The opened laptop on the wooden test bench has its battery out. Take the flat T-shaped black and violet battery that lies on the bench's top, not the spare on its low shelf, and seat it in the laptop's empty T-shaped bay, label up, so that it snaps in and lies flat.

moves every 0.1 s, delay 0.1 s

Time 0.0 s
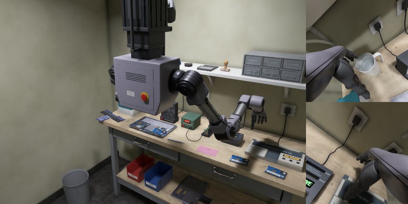C522 R660681597500600500558500581096t515488623i526605624m505606625r484606622l460602603e589653525 L488652721500600500442500419096t515512623i526395624m505394625r484394622l460398603e443645640

hold
B498504500
B493515500
B487530500
B482542500
B479548500
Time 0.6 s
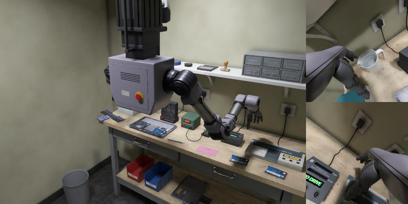C522 R651680599500600500558500581096t515488623i526605624m505606625r484606622l460602603e582653526 L479652723500600500442500419096t515512623i526395624m505394625r484394622l460398603e436645641

B479549500
B481544501
B485535501
B490522500
B496509499
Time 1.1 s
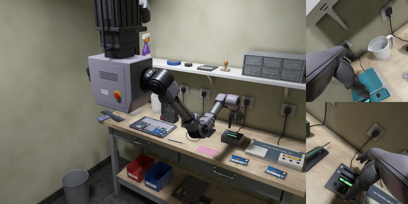C522 R625681605500600500558500581096t515488623i526605624m505606625r484606622l460602603e556653532 L453652729500600500442500419096t515512623i526395624m505394625r484394622l460398603e410645647

hold
hold
hold
hold
hold
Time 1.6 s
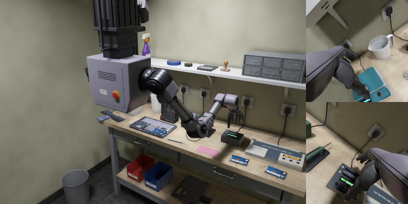C522 R625681605500600500558500581096t515488623i526605624m505606625r484606622l460602603e554653533 L453652729500600500442500419096t515512623i526395624m505394625r484394622l460398603e408645647

L498500501500499500500
L487501505500495500500t500497501i500503501m500504500r500504500l501503501
L474502510500491500500t500496501i500505501m500505500r500505500l501503502
L462503515500488500500t500495501m500505500r500505500
L454504519500485500500i500502500m500501500r500503500
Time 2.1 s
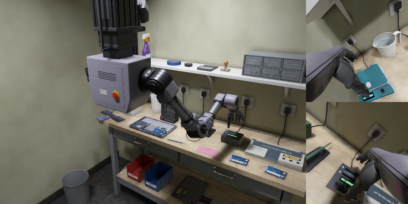C522 R625681605500600500558500581096t515488623i526605624m505606625r484606622l460602603e554653533 L445653732500600500450500414095t515509624i525399626m505398625r484398622l461401605e403644647

L451505518500485500500t500492502i500503501m500502501l500502501
L450506516500485500500t500499500i500501500m500501500l500499500
L450509506500484500500t500496501i500502501l500501501
L454511493501485500500t500492501i500504501m500502500
L466515475501485501500t500486501i500507501m500504500
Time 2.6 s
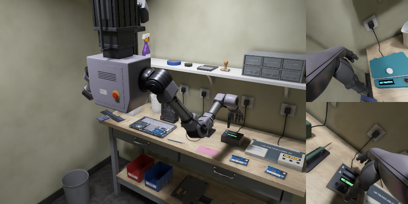C522 R625681605500600500558500581096t515488623i526605624m505606625r484606622l460602603e553653533 L418656740500600500477500403086t515502625i525402626m505400625r484400622l461402605e383638647

L482517459500484501500t500490501m500503500
L493519451500484500500t500510498i500495498m500499499
L495520451500485499500m500497500
L489523456499485499500m500498500
L482528459499484500500
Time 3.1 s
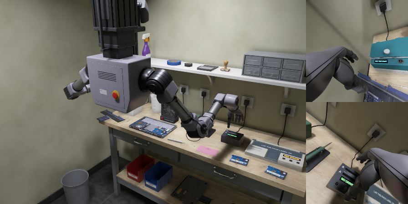C522 R625681605500600500558500581096t515488623i526605624m505606625r484606622l460602603e554653533 L409666717500600501506501400087t515503625i525402625m505401625r484400622l461403606e357631632

L474531465499484500500
L468532472499484500500
L465532478499485500500e482442510
L466533482500485500500e490472500
L470532485500486500500e497526474
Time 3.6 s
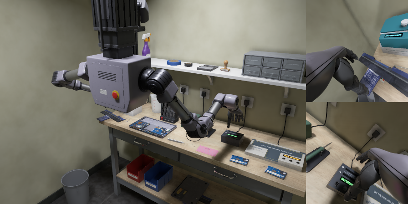C522 R625681605500600500558500581096t515488623i526605624m505606625r484606622l460602603e553653533 L392684701499600501535501406089t515505624i525401625m505401625r484400622l461403606e341607628

L476531487499488499500e504552463
L481530490499489500500e511552465
L487529495500487501500
L495527497500486500500
L501521498500487500500
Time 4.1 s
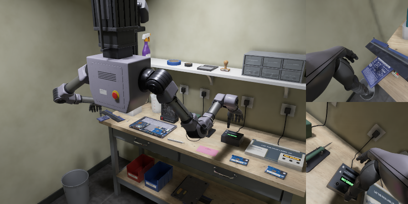C522 R625681605500600500558500581096t515488623i526605624m505606625r484606622l460602603e553653533 L381701696500600500557500418089t515505624i525401625m505401625r484400622l461403606e345630613

L501513500500490500500
L501506500500495500500
hold
hold
L503507500501500501500t500499500i500502500m500501500r500501500l500498499
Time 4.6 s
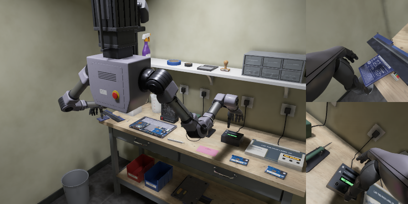C522 R625681605500600500558500581096t515488623i526605624m505606625r484606622l460602603e553653533 L382705696500600500567500426089t515505624i525401625m505401625r484400622l461403606e354643608

L505513499t500495500i499506500m500504500r500504500l500501500
L504514499t500492500i499508500m500508500r501507500l501504502
L500510500t500490500m500510500r501510500l501505502
L499507500t500495500i499506500m500505500r501510500l501506503
L501505500t500495500i499506500m500505500r500505500l501506502
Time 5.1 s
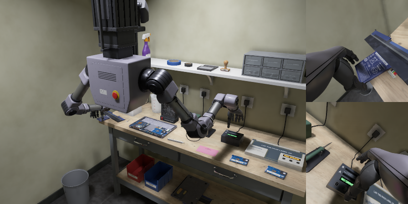C522 R625681605500600500558500581096t515488623i526605624m505606625r484606622l460602603e554653533 L383711696499600500567501426071t515496624i525409625m505410625r485410622l462407607e360649606

Lt500496500i500503500m500501500r500503500l501507502
Lt500485500i500507501m500504500r500504500l502507501
Lt501476498i499511500m500506499
L499501500t502477498i499512500
L498504497500499500500i499514499m500508499r500502500l500502500
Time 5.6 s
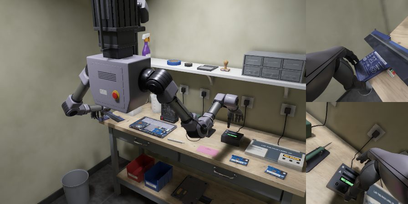C522 R625681605500600500558500581096t515488623i526605624m505606625r484606622l460602603e553653533 L383712696500600501567501426063t514491624i524413626m505412625r486417622l464417609e361650605

L497506493500498500500t502483499i499511500m500507500r500502500
L495506489499498500500t502485499i499509500m500506500
L494506486499497500500t501486499
L493504484499496500500t500487499m500505500
L493503482499496500500
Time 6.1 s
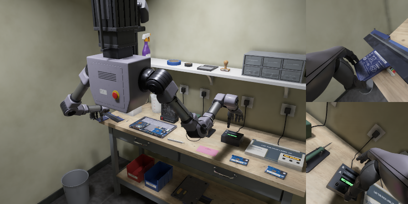C522 R625681605500600500558500581096t515488623i526605624m505606625r484606622l460602603e553653533 L381712693500600501569501428064t516491625i524412626m505412625r486418622l465418609e359649603

L492502482499496500500t500488500
L493502483499496500500i499509500
L493501483499496500500t500489500
L494501484500496500500
L495500488t500488499
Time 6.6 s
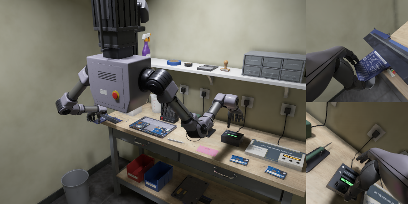C522 R625681605500600500558500581096t515488623i526605624m505606625r484606622l460602603e554653533 L377712684499600501574501433064t515492625i524413626m505413626r486418622l465418609e353644600

L497499493t501493500i500505500m500503500
L498499497499499500500t501494500
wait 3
L500500500t500496500i500502500m500501500
Lt499500500i500500501m500500501
Lt500501500i500499500m500499500r500499500l500499500
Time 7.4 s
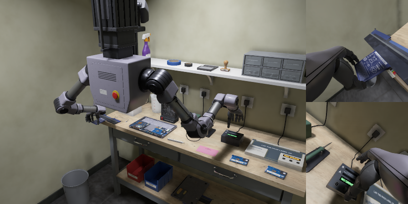C522 R625681605500600500558500581096t515488623i526605624m505606625r484606622l460602603e554653533 L376712681499600500576501435065t515493625i524413626m505412626r486418622l465418609e351642598

hold
Lt500501500i500499499m500499499r500498500l500498500
Lt500501500i500499500m500498500r500498500
Lt500505500i500495500m500495500r499494500l499495500
Lt500506500m500495500r499491500l498493499
Lr499491500l499493498
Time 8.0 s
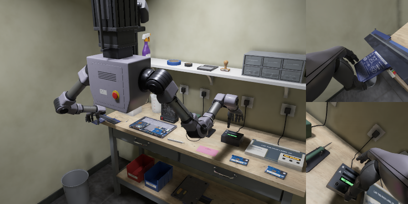C522 R625681605500600500558500581096t515488623i526605624m505606625r484606622l460602603e553653533 L376712681499600500576501435073t515497625i525409626m505408626r486413622l463412609e351642598

hold
L503500503501500499500i500499500
L507501509502500498500
L511503513503500498500
L512503516503501497500
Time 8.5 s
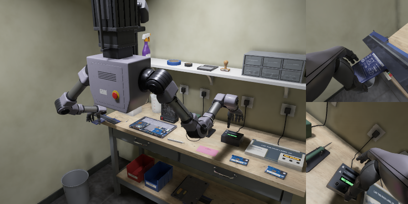C522 R625681605500600500558500581096t515488623i526605624m505606625r484606622l460602603e553653533 L378712684501600502576500435079t515500625i525406626m505406626r485406622l463409608e352643599

L512502515503501497500
L509502513503500497500
L507502508503500498500
hold
hold
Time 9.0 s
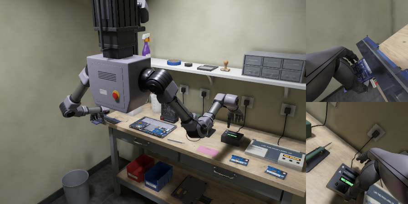C522 R625681605500600500558500581096t515488623i526605624m505606625r484606622l460602603e553653533 L384714690506600507575500434079t515500625i525406626m505406626r485406622l463409608e359649600

hold
Lt500498500i500503500m500503500r500503500l501504501
Lt500496500i500505500m500505500r500505500l501505501
Ll501504500
Lt500497500i500505500m500505500r500505500l500501499
Lt500497500i500505500m500505500r500505500l500499499
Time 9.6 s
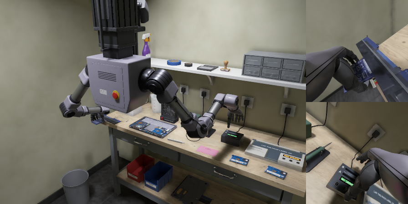C522 R625681605500600500558500581096t515488623i526605624m505606625r484606622l460602603e554653533 L384713690506600507575500434072t515497625i524411625m505410626r485410622l464417611e359649600

Lt500497500i500505500m500505500r500505500l500498498
Lt500501500i500499500m500501500r500505500
Lt500488500i500506500m500503499l500500498
Lt501473498i499513499m500506499
Lt502462494i499519498m500509498r500504500
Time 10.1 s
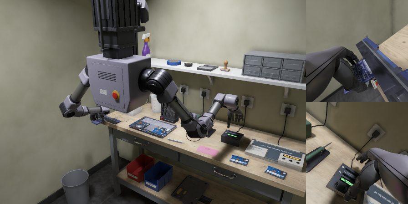C522 R625681605500600500558500581096t515488623i526605624m505606625r484606622l460602603e554653533 L384713690506600507575500434065t515495625i524415625m505415625r486416622l465418609e359649600

hold
Lt503462493i498520497m500511498l501503500
L500499500
L500497500
L500494501
L500491501
L501487502
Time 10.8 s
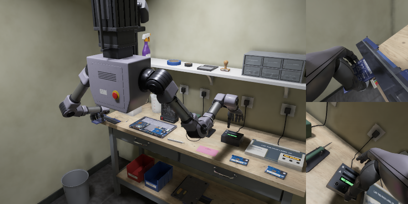C522 R625681605500600500558500581096t515488623i526605624m505606625r484606622l460602603e554653533 L384712690506600507575500434063t515493625i524415625m505415625r486415622l465421609e358649600

L502483503
L502480504
L503480505
L502484505
L502489504
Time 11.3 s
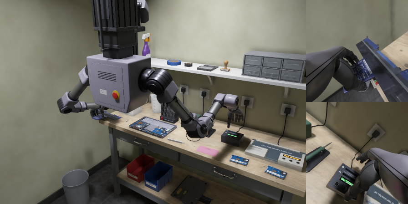C522 R625681605500600500558500581096t515488623i526605624m505606625r484606622l460602603e554653533 L385704692506600507575500434063t515493625i524415625m505415625r486415622l465421609e354644605

L501493502
hold
hold
hold
B500499500
B500493500
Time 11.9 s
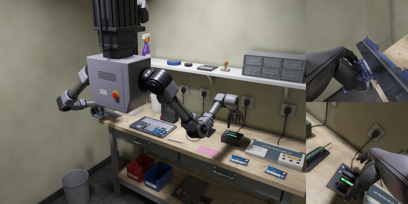C522 R625681605500600500558500581096t515488623i526605624m505606625r484606622l460602603e554653533 L385700693506600507575500434063t515493625i524415625m505415625r486415622l465421609e352642607

B500482500
L502500499 B500469500
B500458500
B500449501
B500442501
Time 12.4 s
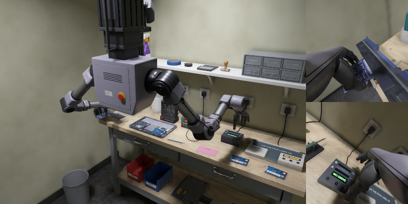C522 R635681598500600500558500581096t515488623i526605624m505606625r484606622l460602603e563653526 L395700686506600507575500434063t515493625i524415625m505415625r486415622l465421609e362641600

B500439500
B500437500
B500438501
B500442501
B500451500
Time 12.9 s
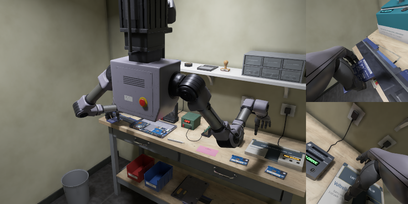C522 R662681579500600500558500581096t515488623i526605624m505606625r484606622l460602603e591653506 L422700666506600507575500434063t515493625i524415625m505415625r486415622l465421609e389642580

B500460500
B500471500
B500482500
hold
hold
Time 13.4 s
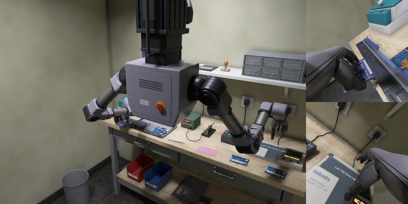C522 R679680567500600500558500582096t515488623i526605624m505606625r484606622l460602603e607653495 L439701654506600507575500434063t515493625i524415625m505415625r486415622l465421609e406642568

hold
L500499500500500499500
hold
L500499500
hold
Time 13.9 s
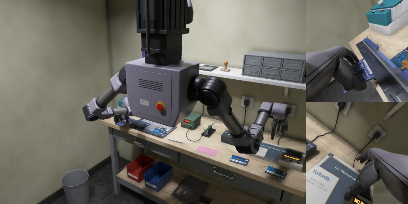C522 R678681567500600500558500582096t515488623i526605624m505606625r484606622l460602603e607653495 L438700654506600507575500434063t515493625i524415625m505415625r486415622l465421609e405641568

hold
hold
L511500501
L525500501500499500500
L538501500499498501500
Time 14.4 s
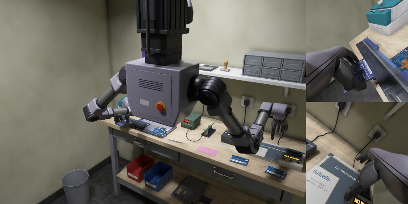C522 R678681567500600500558500582096t515488623i526605624m505606625r484606622l460602603e607653495 L440700654506600507575500434063t515493625i524415625m505415625r486415622l465421609e407644568

L544501501
L547501501499499501500
L548501501498499501500t504463493m500511499r500505499
L547502502499498501500
L547502502499498501500
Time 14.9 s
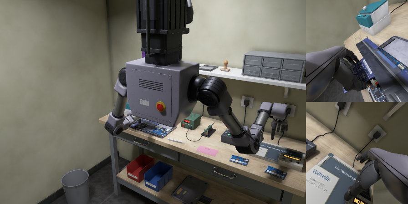C522 R678681567500600500558500581096t515488623i526605624m505606625r484606622l460602603e607653495 L463701654504600504577500436063t515493625i524415625m505415625r486415622l465421609e441664564

L547503503
L544504505499499500500
L535505508499498501500
L524505510
L514506510499499500500
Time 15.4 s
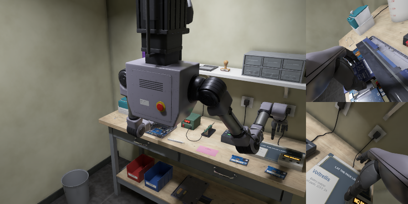C522 R678681567500600500558500581096t515488623i526605624m505606625r484606622l460602603e607653495 L487704655501600501579500439063t516493625i524415625m505415625r486415621l465421609e471668566

L507505508
L503502505
hold
hold
hold
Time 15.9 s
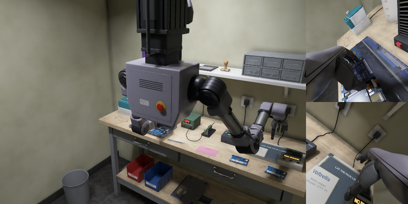C522 R678681567500600500558500582096t515488623i526605624m505606625r484606622l460602603e607653495 L491706658501600500580500440063t516493625i524415625m505415625r486415621l465421609e476667570

L499501501500500501500
L499502501
L500502501
L500502501
L500503500
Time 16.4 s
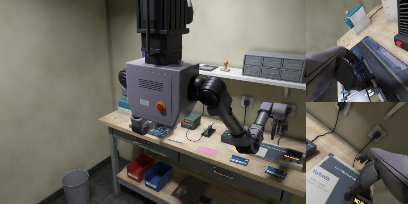C522 R678681567500600500558500582096t515488623i526605624m505606625r484606622l460602603e607653495 L491707659500600500580500440063t516493625i524415625m505415625r486415621l465421609e476667570

L500503500
hold
L500500499t502463493i499521498r500505500
L499499500
hold
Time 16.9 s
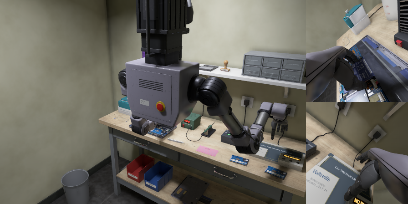C522 R678681567500600500558500582096t515488623i526605624m505606625r484606622l460602603e607653495 L491708658500600500580500440063t516493625i524415625m505415625r486415621l465421609e476667569

L499499500500500501500
L500499499
L499500499
hold
hold
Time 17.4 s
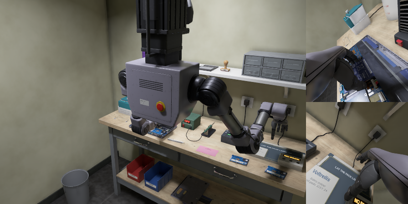C522 R678681567500600500558500581096t515488623i526605624m505606625r484606622l460602603e607653495 L491708658499600500580501440063t515493625i524415625m505415626r486415621l465421609e476667569

L499499499
hold
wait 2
L499501499t500481498i499511499m500506499r500503500
Lt499500500i500501500m500501500r500501500
Lt500501500i500499500m500499500r500499500l500499500
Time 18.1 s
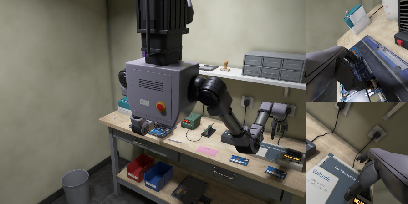C522 R678681567500600500558500582096t515488623i526605624m505606625r484606622l460602603e607653495 L491708658499600500580501440063t515493625i524415625m505415626r486415621l465421609e476667569

hold
Lt500499500i500499500m500498500r500498500l500498500
Lt500501500i500497500m500497500r500496500l499496500
Lt500504500i501494500m500494500r499494500l498490500
L500500500l498490499
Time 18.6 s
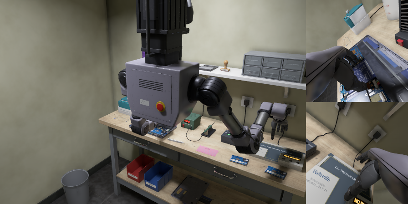C522 R678681567500600500558500582096t515488623i526605624m505606625r484606622l460602603e607653495 L490708658499600500580501440067t515495625i524413626m505412626r486413622l465419609e476667569

hold
Lr500499500l500498499
L500499500
L500496500
L502495503499500500500
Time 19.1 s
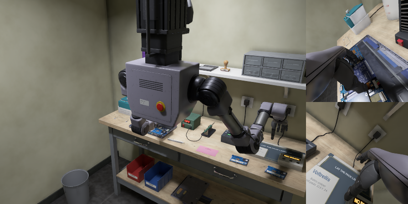C522 R678681567500600500558500582096t515488623i526605624m505606625r484606622l460602603e607653495 L490708658499600500580501440076t515499625i525408625m505408626r485408622l463411609e476667569

L507497508499499500500
L510498512
L511498512499498501500
L509499509
hold
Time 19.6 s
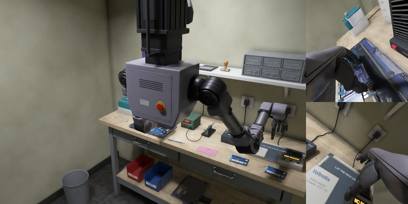C522 R678681567500600500558500581096t515488623i526605624m505606625r484606622l460602603e607653495 L494706662498600499581501441076t515499625i525408625m505408626r485408622l463412609e480665574

hold
L500500500
hold
L504500506t500502500i500498500m500498500r500498500l499495498
L510502515
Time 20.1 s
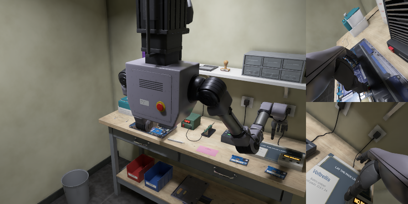C522 R678681567500600500558500582096t515488623i526605624m505606625r484606622l460602603e607653495 L495706663498600498581501442076t515499625i525408625m505408626r485408622l463412609e482664575

L511504516500500499500r500498500
L505505507
L499507499
L498508498
L499509497
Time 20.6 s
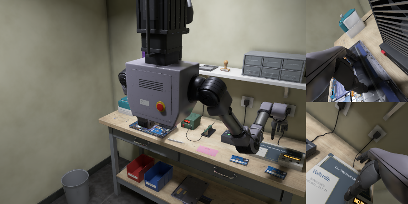C522 R678681567500600500558500581096t515488623i526605624m505606625r484606622l460602603e607653495 L499708668499600499581500442080t515501625i525406626m505406625r485406622l463410609e485662580

L499511496
L499512495t500499500m500497501
hold
Lt500498500m500496501
Li500499500
Lm500495501
L499506495t500501500i500496499m500492501r500497500l499494498
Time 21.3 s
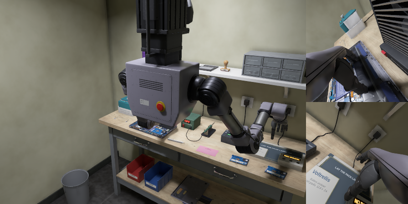C522 R678681568500600500558500581096t515488623i526605624m505606625r484606622l460602603e607653495 L498709668498600500581501442080t515502624i525406626m505408625r485406622l463410609e484662579

L499495495t500502500i501494499m500490501r500496500
L496482493t500504500i500496500m500490501l499495498
L493469492t500502500m500497500
L489467485i500501501m500503500
L483473476
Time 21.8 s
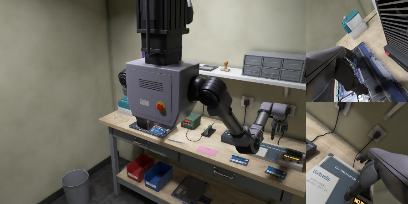C522 R678681567500600500558500582096t515488623i526605624m505606625r484606622l460602603e607653495 L497701666499600499581500442091t515505624i525401625m505397626r485402622l462404606e483663578

L479479470i500501500m500503500
L478482468500500499500
L480486472
L483489477
L489492484
